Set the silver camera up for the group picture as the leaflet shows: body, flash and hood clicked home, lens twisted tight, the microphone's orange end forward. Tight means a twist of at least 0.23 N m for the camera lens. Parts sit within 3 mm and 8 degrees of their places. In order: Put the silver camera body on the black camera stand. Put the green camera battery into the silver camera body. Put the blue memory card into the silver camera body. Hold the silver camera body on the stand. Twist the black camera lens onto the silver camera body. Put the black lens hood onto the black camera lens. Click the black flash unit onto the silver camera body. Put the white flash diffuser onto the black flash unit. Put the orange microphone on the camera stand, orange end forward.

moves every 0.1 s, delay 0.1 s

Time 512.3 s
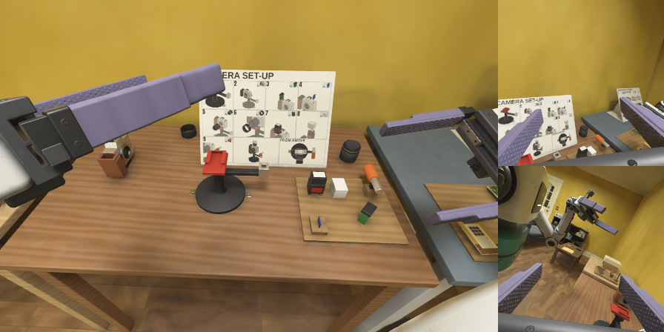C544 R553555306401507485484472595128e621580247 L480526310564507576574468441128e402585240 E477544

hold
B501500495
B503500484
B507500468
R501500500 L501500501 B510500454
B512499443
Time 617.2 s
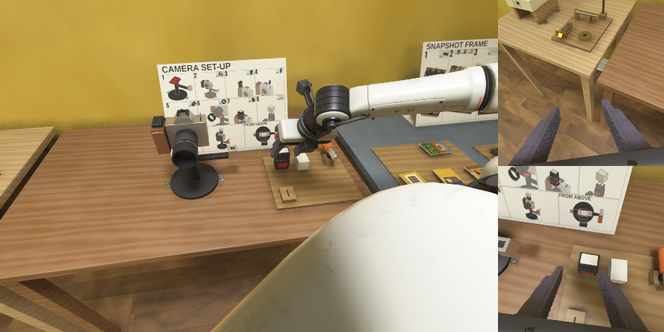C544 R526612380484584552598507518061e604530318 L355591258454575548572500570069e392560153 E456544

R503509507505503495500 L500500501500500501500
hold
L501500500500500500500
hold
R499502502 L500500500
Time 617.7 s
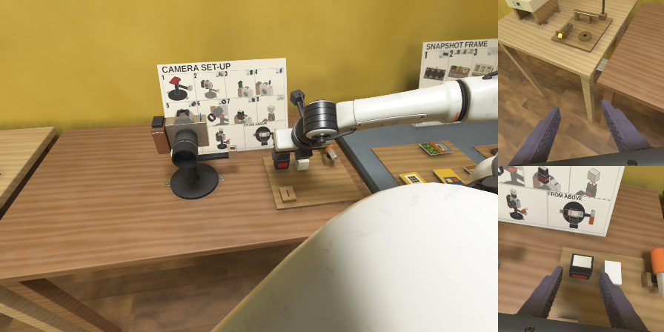C544 R527615382491582557599501515061e601535322 L356591258453574548572500570069e392560153 E456544

R498512507500500499500
R498524513
R497529517
R497527518
R498520514
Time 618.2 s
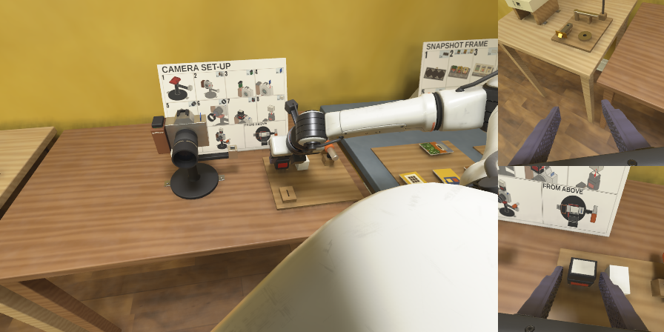C544 R526626388492582557599500515061e597540324 L356591258453574548572500570069e392560153 E456544

R499512509500500500460
R499506504500500500460
R500502502500500500460
hold
R500500500500500500460
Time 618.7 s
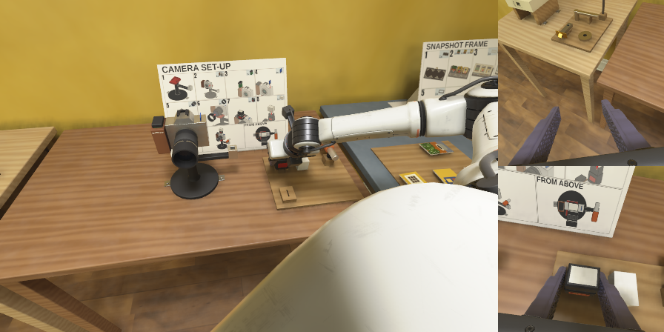C544 R526631392492582557599500515044e594545326 L356591258453574548572500570069e392560153 E456544

R500500500500501500490
R500500500500500500490
R500500500500500500490
hold
hold
hold
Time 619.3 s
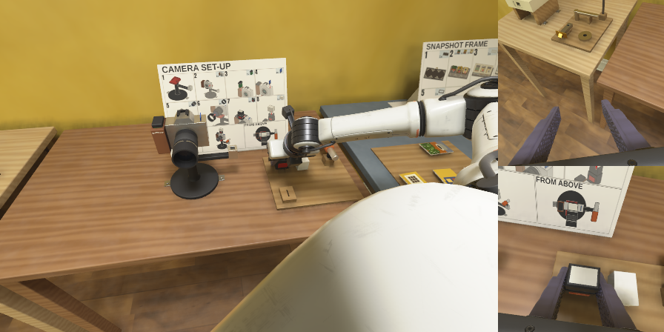C544 R526631392492582557599500514044e594545326 L356591258453574548572500570069e392560153 E456544

hold
R499486499
R499471497
R497460490
R494455483
R489452479
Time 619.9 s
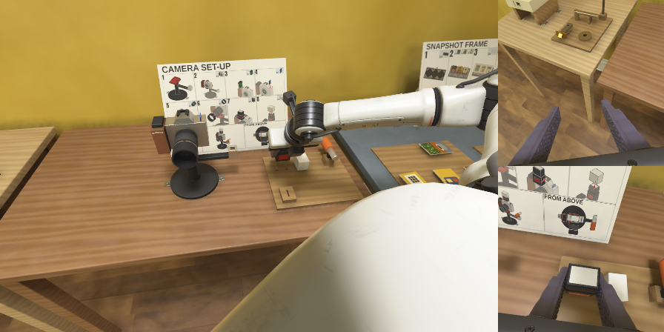C544 R525617389492582557599500514044e597541325 L356591258453574548572500570069e392560153 E456544

R485453476
R481455476
R478457477
R474458479
R470459481e470515521
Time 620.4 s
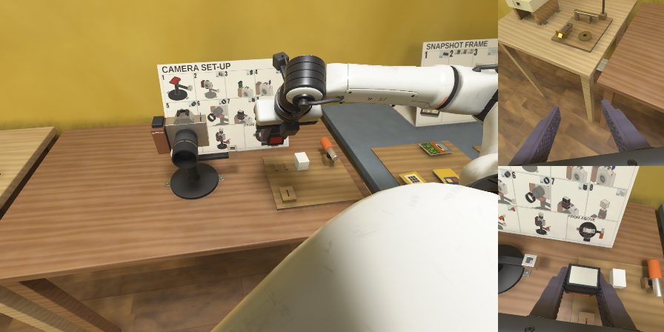C544 R515592376492582557599500514044e596539326 L356591258453574548572500570069e392560153 E456544

R466460484e459514525
R463461487
R460463489e446504524
R458465492e447490520
R456468495e450476515
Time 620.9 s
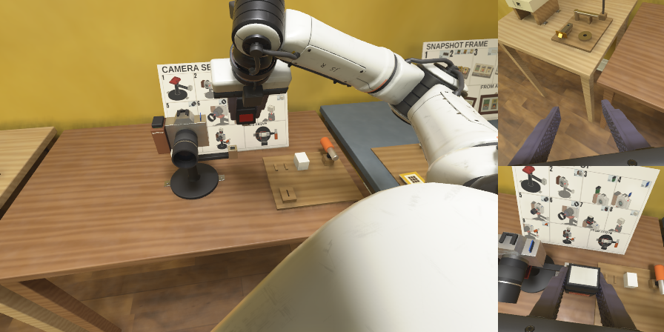C544 R495570368492582556599500514044e572545338 L356591258453574548572500570069e392560153 E456544

R455471498e454470510
R453474502e458468505 Le500498499
R451480506e460466500
R452492510e467471497
R458503513e472481496
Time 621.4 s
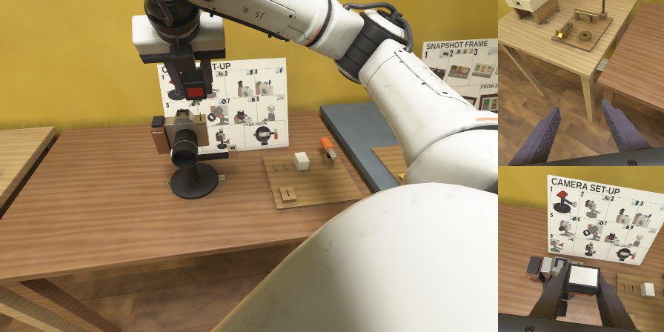C544 R469556369493582556599499514044e545528343 L356591258453574548572500570069e392559153 E456544

R474513511
R490518507
R498514504
R500505501500499501500
hold
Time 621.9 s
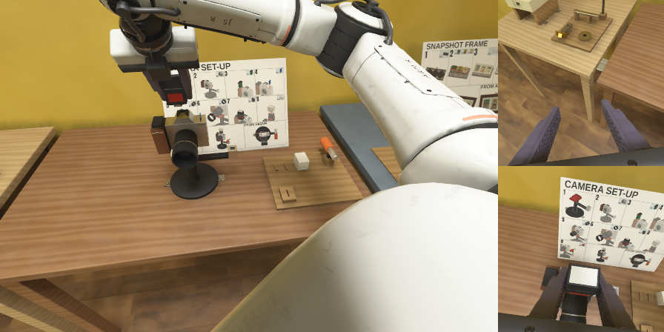C544 R459563373492582557599499514044e537525342 L356591258453574548572500570069e392560153 E456544

hold
R500513501
R500524502
R500524502
R500516502
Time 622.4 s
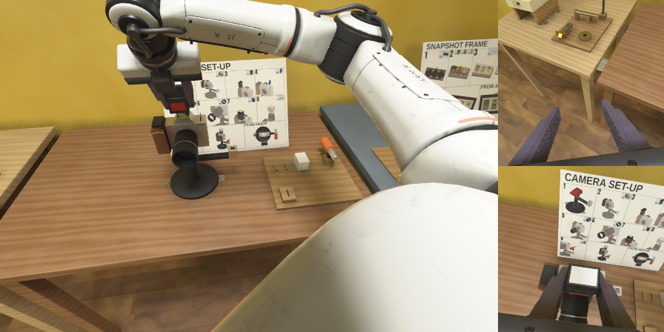C544 R460569374492582557599500515044e538528342 L356591258453574548572500570069e392559153 E456544

R499509503
R499504505
R499501508
R499500509
R498500511501500500500
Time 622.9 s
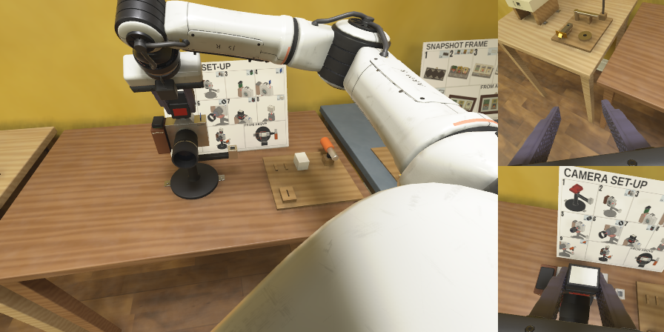C544 R459573377492582556599500515044e539530343 L356591258453574548572500570069e392559153 E456544

R498499512502499500500
R498499512503500501500
R498499513504500501500
R498499514
hold
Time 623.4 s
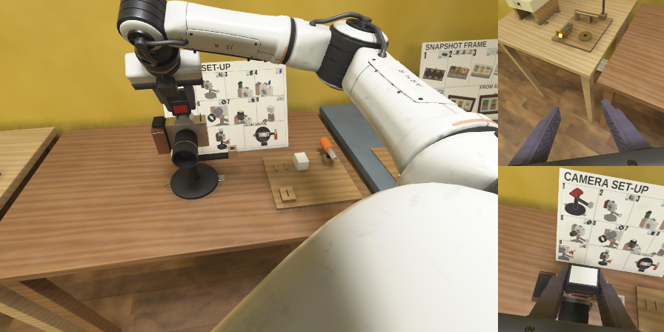C544 R458573381492582557599499516044e538531343 L356591258453574548572500570069e392560154 E456544

R499499508503501501500
R500500504501501501500
R500500499
R501500496499500501500
hold
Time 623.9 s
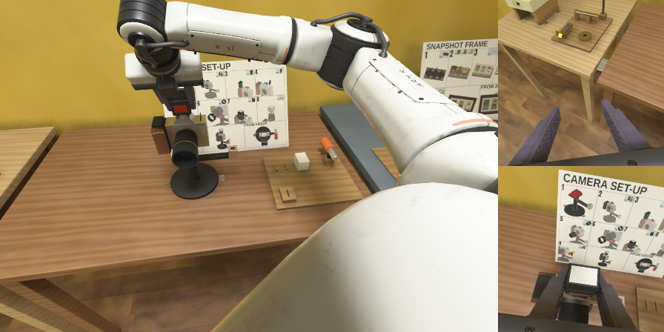C544 R459573380492581558599499515044e539531343 L356591258453574548572500570069e392559153 E456544

R500500496
hold
hold
R500500498499500500511
R500500499
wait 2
R500500500500500500500
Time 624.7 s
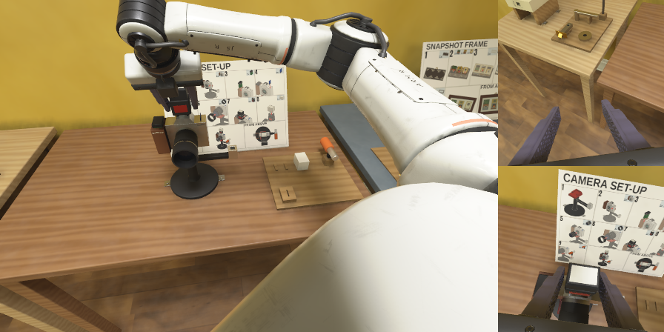C544 R459573379492581558599499515055e538531343 L356591258453574548572500570069e392559153 E456544

hold
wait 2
R501491493
R502480486500500500497
R504470479
R508466476499500500500
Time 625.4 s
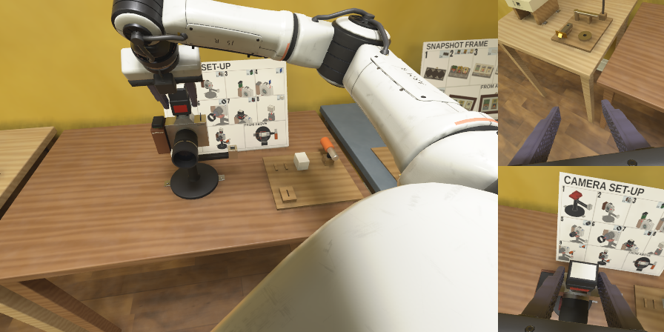C544 R459569376492581558599499515055e538529343 L356591258453574548572500570069e392559153 E456544

R521469479497500499500e515477498
R536476487496500499500e530478498
R546489495e542493499
R550501501497500499500
R550510506497500499500
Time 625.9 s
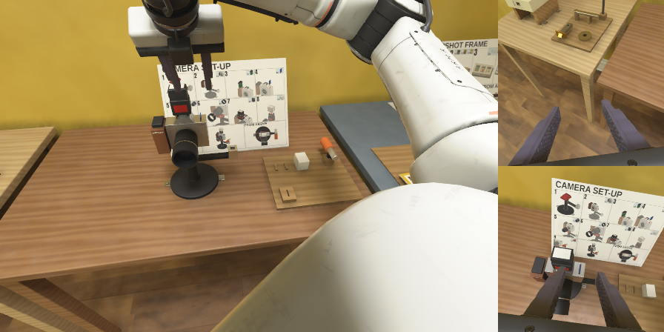C544 R473555368491583556599500516052e550520342 L356591258453574548572500570069e392559153 E456544

R549516507497500499500
R547520508
R544523509498500500500
R542526510498500500500
R541528510498500499500
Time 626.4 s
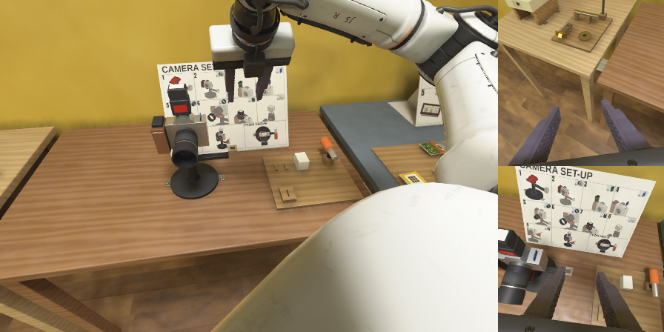C544 R500564371491585552599500516052e578528337 L356591258453574548572500570069e392559153 E456544

R540531510498500499500
R538533510498500500500
R536534510498500500500
R534536510
R532537511499500499500
